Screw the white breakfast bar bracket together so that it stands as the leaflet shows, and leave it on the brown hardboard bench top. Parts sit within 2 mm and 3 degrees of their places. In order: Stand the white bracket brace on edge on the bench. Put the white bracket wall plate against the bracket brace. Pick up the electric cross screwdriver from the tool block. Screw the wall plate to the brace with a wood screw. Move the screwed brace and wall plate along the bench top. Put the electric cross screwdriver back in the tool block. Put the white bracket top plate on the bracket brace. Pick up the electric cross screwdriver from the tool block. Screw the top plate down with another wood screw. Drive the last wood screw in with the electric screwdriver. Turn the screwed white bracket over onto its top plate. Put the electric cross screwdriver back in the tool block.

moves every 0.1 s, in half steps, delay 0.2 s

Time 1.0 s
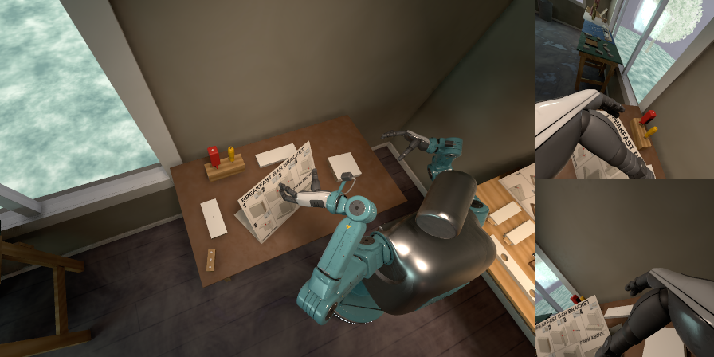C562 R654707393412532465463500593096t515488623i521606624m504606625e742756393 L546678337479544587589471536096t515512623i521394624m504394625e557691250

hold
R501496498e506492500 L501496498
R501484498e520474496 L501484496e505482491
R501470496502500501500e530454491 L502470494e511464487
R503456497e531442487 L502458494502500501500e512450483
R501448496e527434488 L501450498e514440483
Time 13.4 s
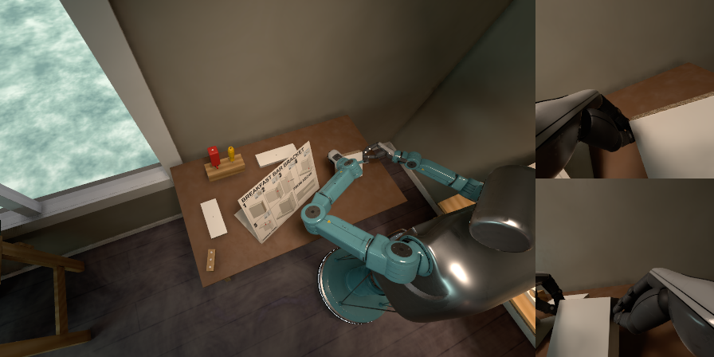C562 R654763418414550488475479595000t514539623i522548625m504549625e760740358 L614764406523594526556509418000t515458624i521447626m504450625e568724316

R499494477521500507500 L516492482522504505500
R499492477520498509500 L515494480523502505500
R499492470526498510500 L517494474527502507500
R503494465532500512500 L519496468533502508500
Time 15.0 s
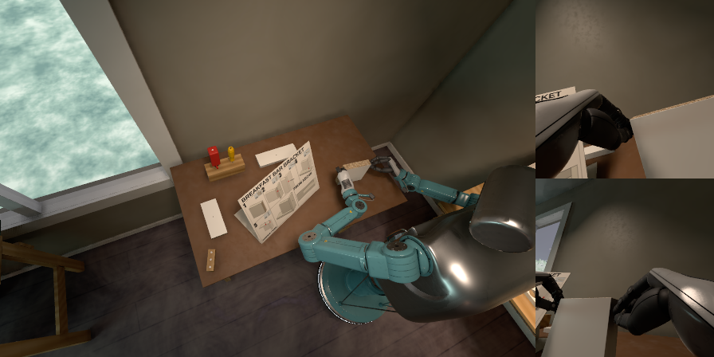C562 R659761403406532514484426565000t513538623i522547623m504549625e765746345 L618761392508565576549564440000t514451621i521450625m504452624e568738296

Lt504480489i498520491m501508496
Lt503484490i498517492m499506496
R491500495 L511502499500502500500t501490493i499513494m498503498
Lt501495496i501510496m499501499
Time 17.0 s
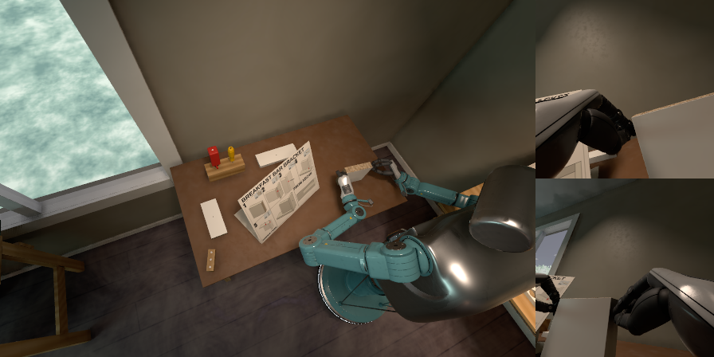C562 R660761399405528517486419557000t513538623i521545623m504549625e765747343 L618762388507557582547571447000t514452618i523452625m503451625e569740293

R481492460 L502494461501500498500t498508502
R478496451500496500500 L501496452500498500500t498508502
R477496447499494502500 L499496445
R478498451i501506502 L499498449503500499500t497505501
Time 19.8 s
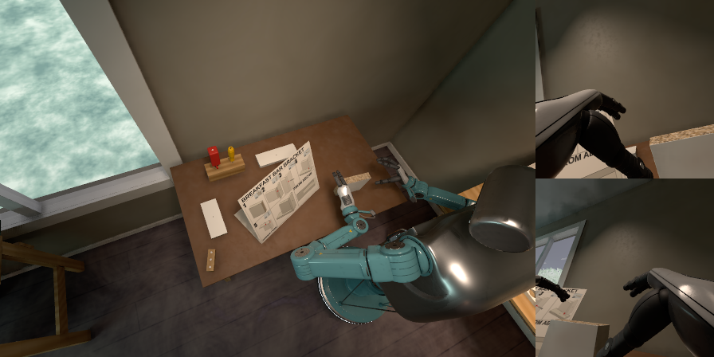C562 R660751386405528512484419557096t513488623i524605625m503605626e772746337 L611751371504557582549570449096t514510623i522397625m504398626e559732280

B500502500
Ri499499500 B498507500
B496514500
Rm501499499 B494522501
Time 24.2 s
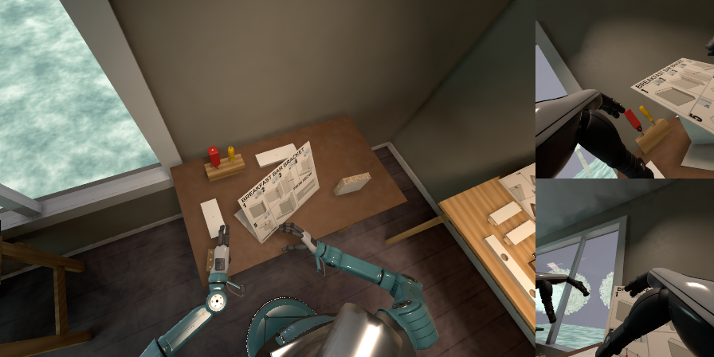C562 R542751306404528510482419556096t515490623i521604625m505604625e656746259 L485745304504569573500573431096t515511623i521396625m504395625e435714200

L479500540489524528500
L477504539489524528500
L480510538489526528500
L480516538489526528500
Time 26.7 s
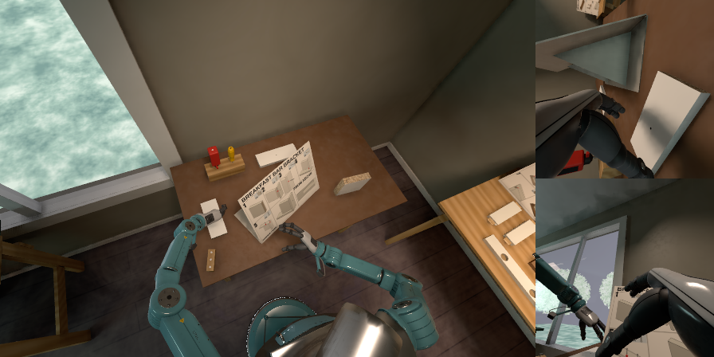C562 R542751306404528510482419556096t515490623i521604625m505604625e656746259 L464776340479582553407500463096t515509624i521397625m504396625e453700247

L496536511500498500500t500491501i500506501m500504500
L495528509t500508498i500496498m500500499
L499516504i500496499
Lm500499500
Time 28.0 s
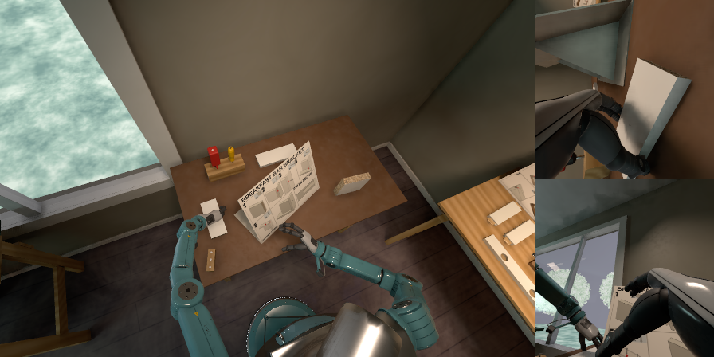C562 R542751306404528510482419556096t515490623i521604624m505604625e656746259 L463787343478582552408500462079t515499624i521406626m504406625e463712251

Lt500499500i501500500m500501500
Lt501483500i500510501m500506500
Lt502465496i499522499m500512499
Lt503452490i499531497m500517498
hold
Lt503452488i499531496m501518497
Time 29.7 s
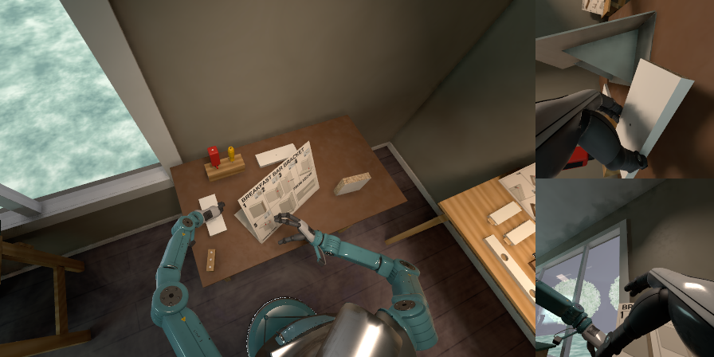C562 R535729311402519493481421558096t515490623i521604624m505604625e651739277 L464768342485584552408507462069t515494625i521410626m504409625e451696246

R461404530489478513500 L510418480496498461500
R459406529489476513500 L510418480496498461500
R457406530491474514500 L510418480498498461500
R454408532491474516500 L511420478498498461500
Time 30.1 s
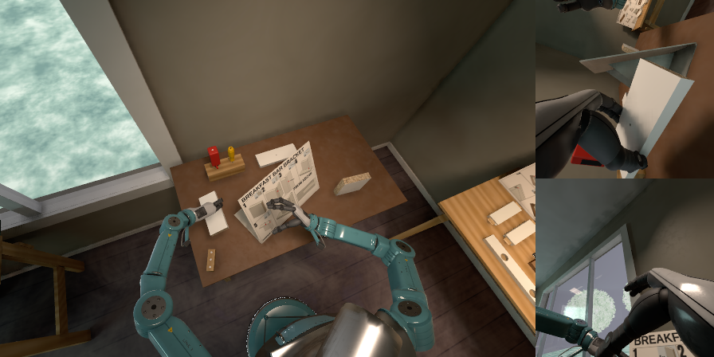C562 R528711315403510478479423560096t515490623i521604624m505604625e646730289 L466753338504587550413527460069t515494625i521410626m504409625e446692241

R454412534489474515500 L510422480496498459500
R455416530489476513500 L512424481496498459500
R465432525493482510500 L516428482496498461500
R476452517494486506500 L516430484496498461500
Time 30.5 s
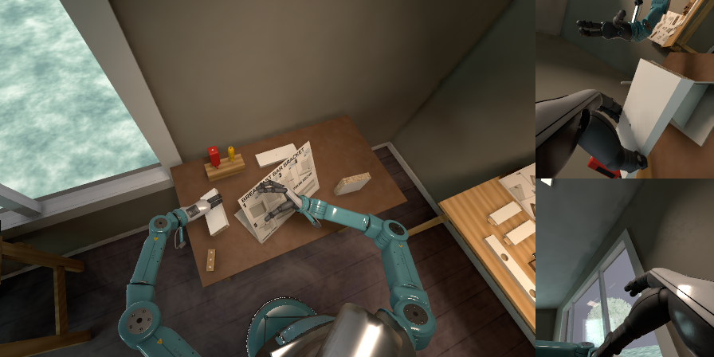C562 R518691321409497459475424561096t515490623i521604624m505604625e633716303 L470736334527583548424549457069t515494625i521410626m504409625e442688235

R487476508496494505500 L517434485496496461500
R495492503 L519438485496496461500
L521442488496496461500
R502500501500500500500 L523444488496496461500
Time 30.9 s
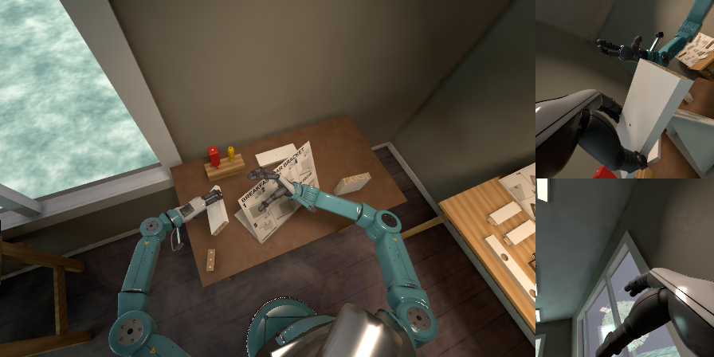C562 R513680325414490450473425561096t515490623i521604624m505604625e624708307 L474720330549574546442567454069t515494625i521410626m504409625e439688231

L526448491496498461500
R500500500 L526452491495496463500t505453488m500518498
L530458493493496462500
L531458495494496460500
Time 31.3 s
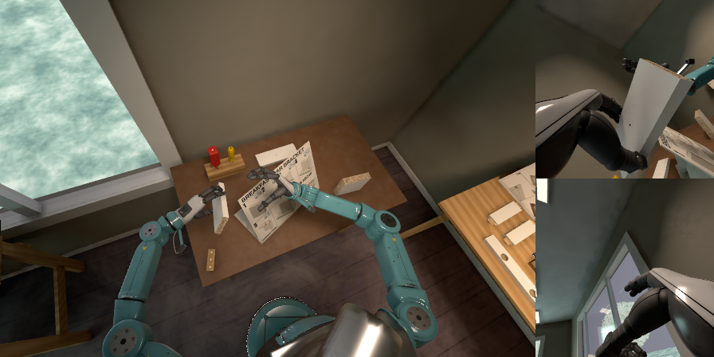C562 R513680325414490450473425561096t515490623i521604624m505604625e624708307 L479708328567559545464579450069t514494625i521410626m504409625e437689227

L531462495494496460500
L533464496495496463500
L533466496495496463500
L535466496493494462500
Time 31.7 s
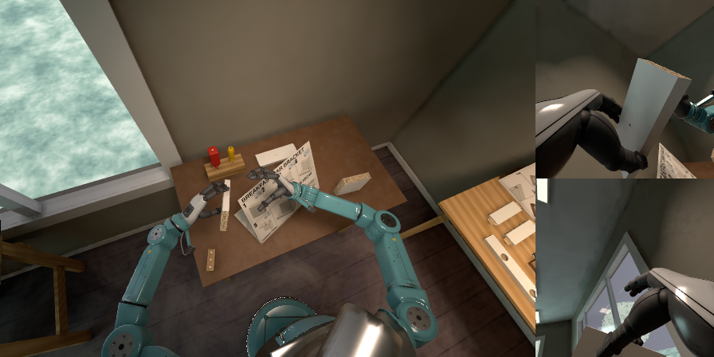C562 R513680325414490450473425561096t515490623i521604624m505604625e624708307 L486699326580541544489582445069t515494624i521410626m504410625e436693224

L534468498493494462500
L532468498494496465500
L526474498496498472500
L520482498498498479500
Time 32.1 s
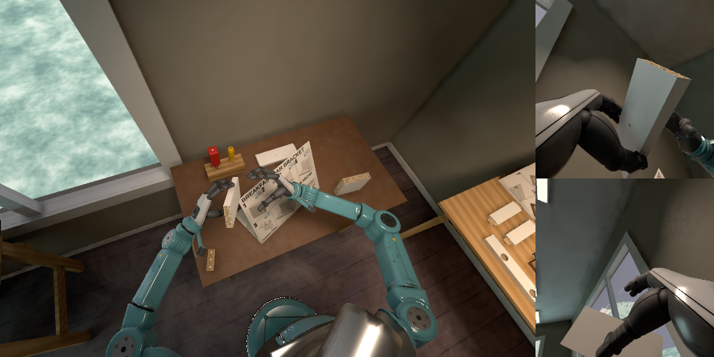C562 R513680325414490450473425561096t515490623i521604624m505604625e624708307 L494690326587518546516578440069t515494624i520410626m504410625e437702222

L511490497
L504496499499500496500
hold
hold
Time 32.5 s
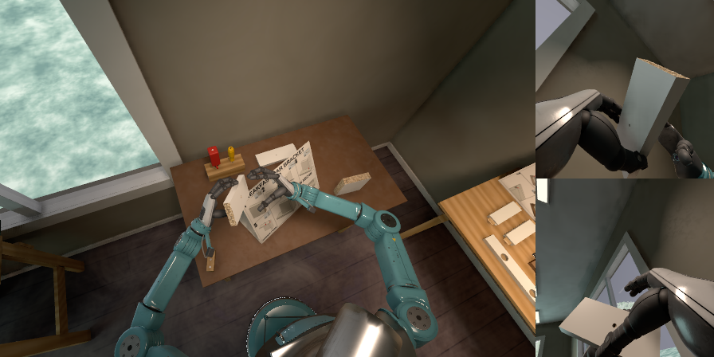C562 R513680325414490450473425561096t515490623i521604624m505604625e624708307 L498686325588508547526575439069t515494624i520410626m504410625e438706223

hold
R481496488t500503501i500496501m500498500
R462494475501500498500t500513504i499489503m500494501
R451494470t500503501i500496501m500497501
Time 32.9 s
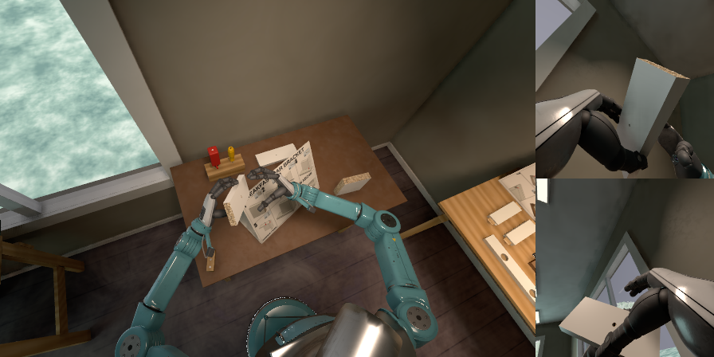C562 R512680324414490450473425561096t515490623i521603625m505604625e623708307 L498686325588507547527575439069t515494624i520410626m504410625e438706223

R452494472t500509502i500493501m500496501
R457494476t500521502i500486501m500492500
R463496478t501537501i499477501m500487500
R477498486t500492499i500505499m500501500
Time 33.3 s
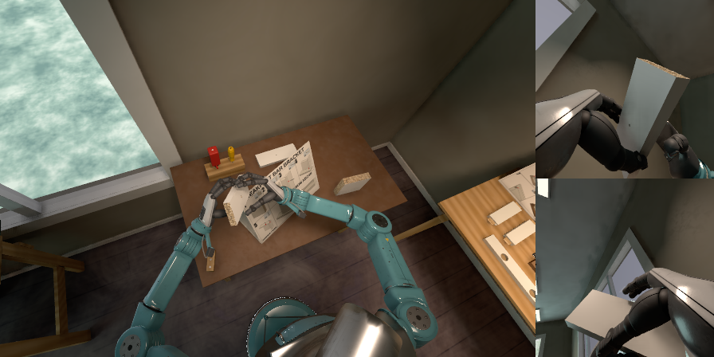C562 R503679319414491450473425561083t515499626i521595627m505599626e617709307 L498686325588507547527575439069t515494624i520410626m504410625e438706223

Rt500483496i500515497m500505499 L503502499t501454488i500532496
Rt500481495i500517496m500506499
Rt500491497i500513497m500503500
Rt500499499i500502500
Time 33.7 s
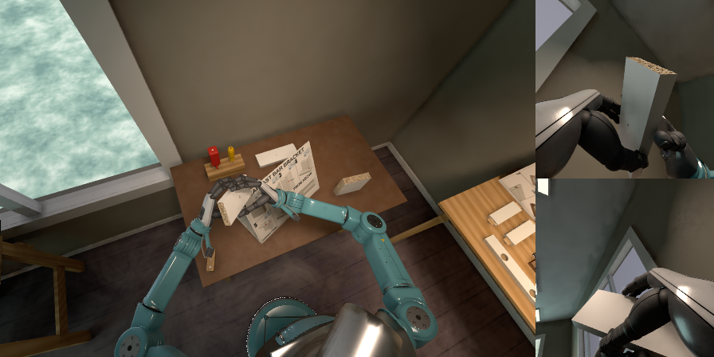C562 R499678317414491450473426561085t515497626i521597626m504598625e613710306 L498686325588507547527574439069t516494624i521410625m503410626e438706223

Rt500508501i500491501m500494500
Rt500509501i500490501m500495500
Rt500507501i500493501m500495500
Rt500506500i500494500m500495500
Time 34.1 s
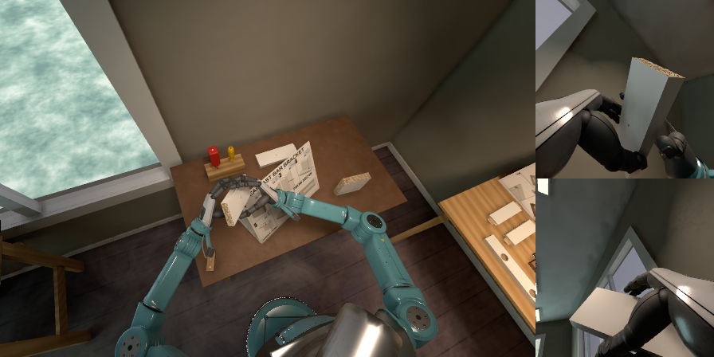C562 R499678317414491450473426561086t515496624i521597625m504597625e613710306 L498686325588507547527575439069t515494624i521410625m504410626e438706223

Rt500505500i500494500m500495500
Rt500504500m500495500
Rt500499500i500501500m500495500
Rt500509501i500494501m500498500
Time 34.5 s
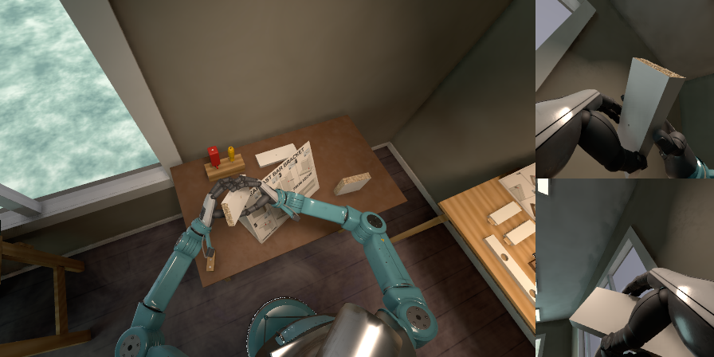C562 R499678317414491450473426561074t515502624i521591625m504590625e613710306 L498686325588507547526575439069t515494624i521410625m504410626e438706223

Rt501528498i500482499m500492499
R501500498t503545492i499471497m500486498
Rt503548490i499469496m500484498
Rt504548489i499468496m500483498
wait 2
Lt501475498i500516500m501509499
Lt499500500i500501500m500501500
Lt500501500i500499500m500499500
Lt500501500i500498500m500498500
Lt500501500i500498500m500498500
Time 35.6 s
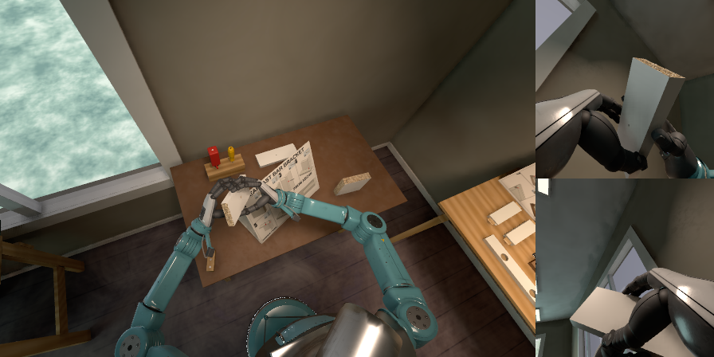C562 R499678317414491450473425561069t515505625i521589625m504590625e613710306 L498686325588507547526574439071t515495624i521410626m504409626e438706223

Lt500501500i500497500m500497500
Lt501508499i500492500m500492500
Lt501512500i500490500m500487500
Lt500512499i500491499
Lt500506500i500495499
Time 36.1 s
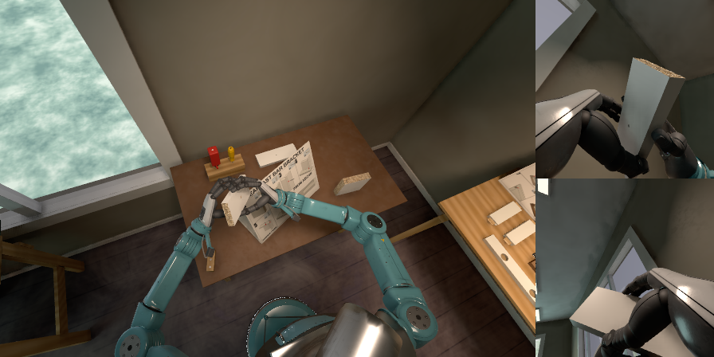C562 R499678317414491450473426561069t515505625i521589625m504590625e613711306 L498686325588507547527575439085t515502624i521402626m504402626e438706223

Lt500501500
Lt500499500i500501500m501501499
Li500502501m501503500
Lm500502500
hold
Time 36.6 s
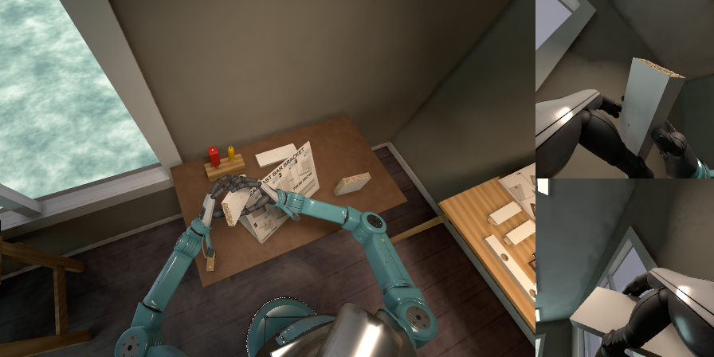C562 R499678317414491450473426561069t515505625i521589625m504590625e613711306 L498686325588507547527575439096t515510624i521396625m504395625e438706223

hold
L482500490
L464498480
L452496472
L449496469
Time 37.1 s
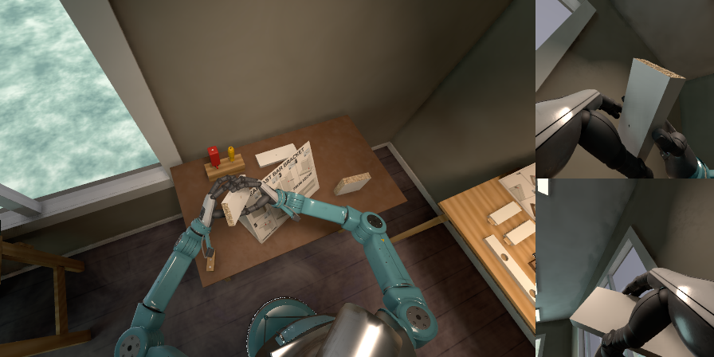C562 R499678317414491450473426561069t515505625i521589625m504590625e613711306 L497686325588507547527574439096t515510623i521397625m504396625e437706222

L454494473
L462496480e488476473
L478498489
hold
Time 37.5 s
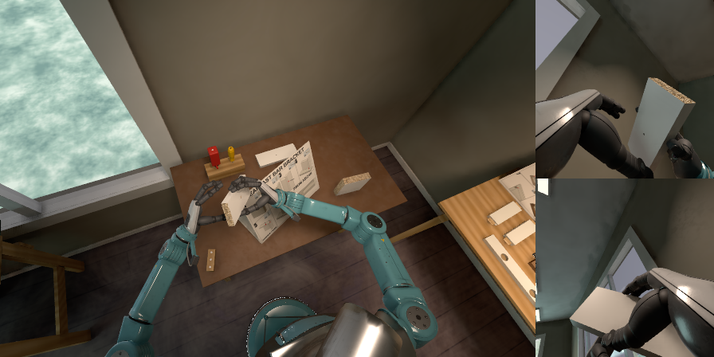C562 R499678317414491450473426561069t515505625i521589625m504590625e613710306 L485685319588507547527574439096t515510623i521397625m504396625e433700213

hold
L500500500
hold
B502497500
B506488500
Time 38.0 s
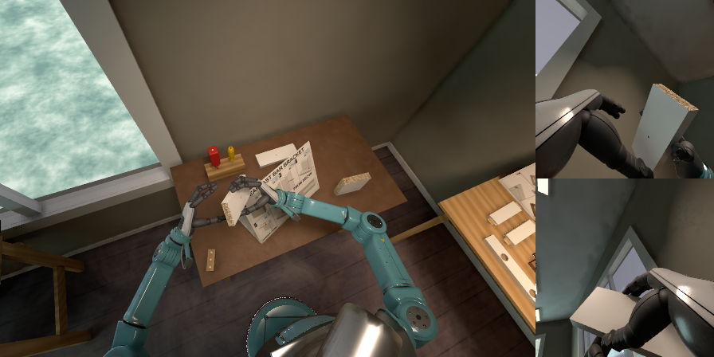C562 R499678317414491450473426561069t515505625i521589625m504590625e613710306 L483685318588507547527575439096t515510623i521397625m504396625e433699213

B513476500
B519464500
B524455499
B527450499
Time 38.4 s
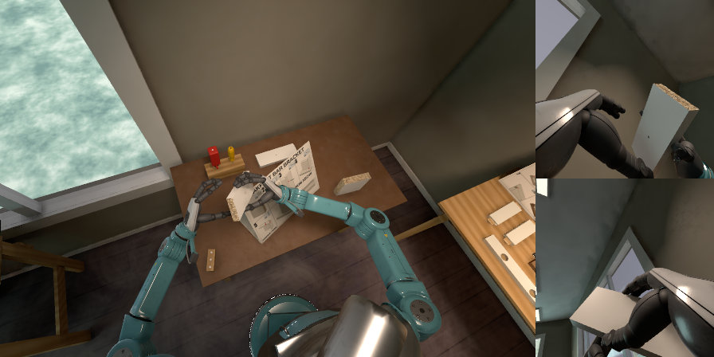C562 R504678322414491450473426561069t515505625i521589625m504590625e617711311 L488685323588507547527575439096t515510623i521397625m504396625e437699217

B528448500
B527449500
B525454500
B521462500
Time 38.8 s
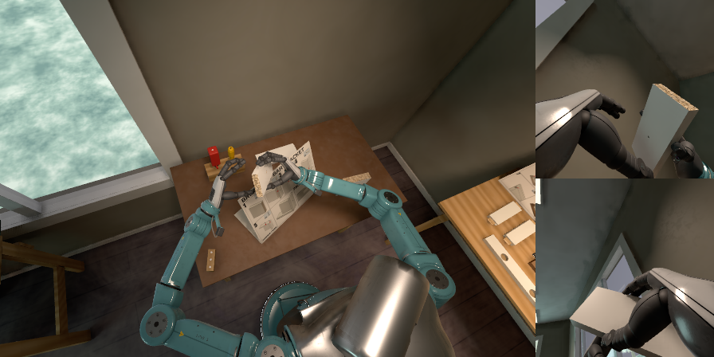C562 R523679344414491450473426561069t515505625i521589625m504590625e637710334 L508685345588507547526574439096t515510623i521397625m504396625e457699240

B515472500
B509484500
hold
hold
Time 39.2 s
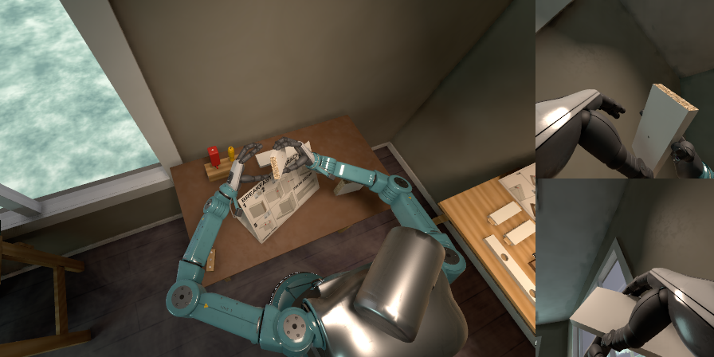C562 R534679356414490450473426561069t515505625i521589625m504590625e647710345 L518685357588508547526574439096t515510623i521397625m504396625e467699252

R497498497t503547489i499467495
hold
hold
hold
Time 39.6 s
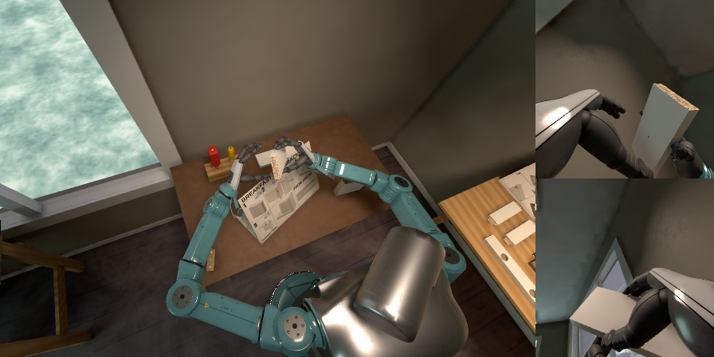C562 R533678355414491450473426561069t515505625i520589625m504590625e647710345 L517685356588507547526575439096t515510623i521397625m504396625e467699251

hold
R516514501497506497500
R537530501494514494500
R558546502491522489500
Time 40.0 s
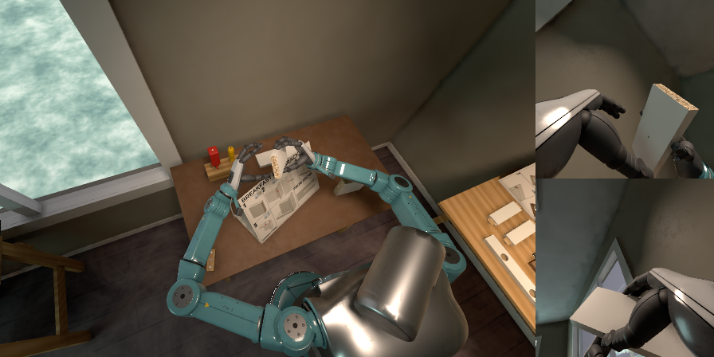C562 R533678355414491451473426561069t515505625i520589625m504590625e647710345 L517685356588507547526575439096t515510623i521397625m504396625e467699251

R569554501488526486500
R575560503486528485500
R578560504486528485500
R580560505487526481500
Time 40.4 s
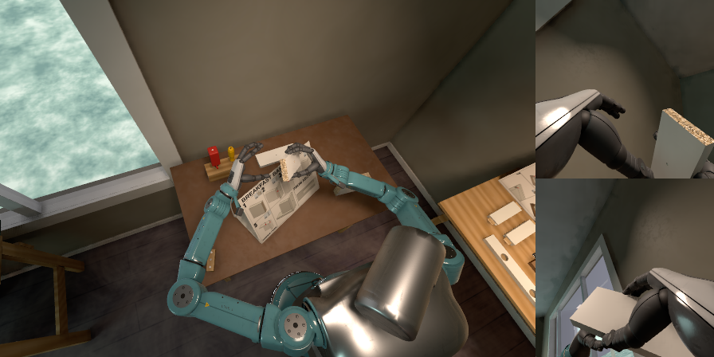C562 R545689357406495466478433571069t515505625i520589625m504590625e659724338 L518685356588507547526574439096t515510623i521397625m504396625e467699251

R584560508488524479500
R586558515488522477500
R586556519487518475500
R586550521485514474500
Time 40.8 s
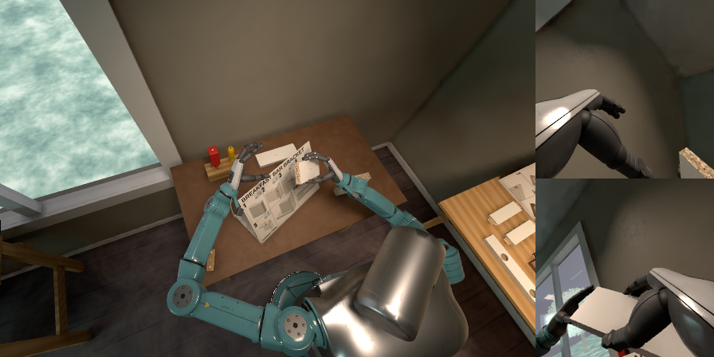C562 R565704359401509487484445582069t515505625i520589625m504590625e674744316 L518685356588507547526575439096t515510623i521397625m504396625e467699251

R585548523486510472500
R586544527487506469500
R587542530485504468500
R587542530485502468500
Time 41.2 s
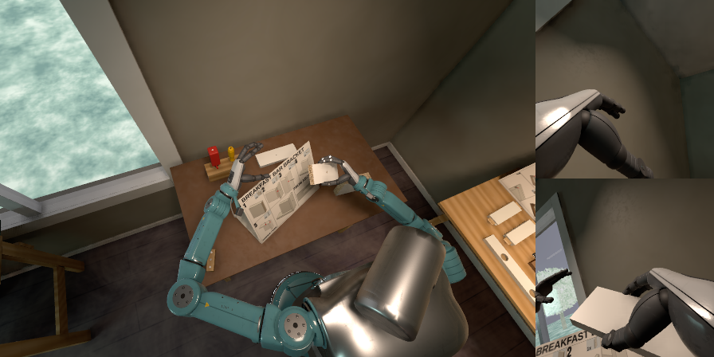C562 R581714363404525493482456588069t515505625i520589625m504590625e687741311 L518685356588507547526575439096t515510623i521397625m504396625e467699251

R586544532486502466500t502547489
R588542532486502466500
R588542532486502466500
R588542532488502467500
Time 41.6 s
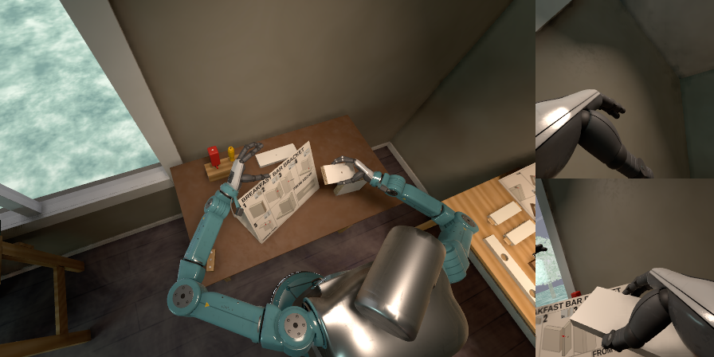C562 R600724369412547490475472592069t514505625i520589625m504590625e707720312 L518685356588507547526575439096t515510623i521397625m504396625e467699251

R588544532486504466500
R586544532486504466500
R583544530486502466500
R569544526488500471500
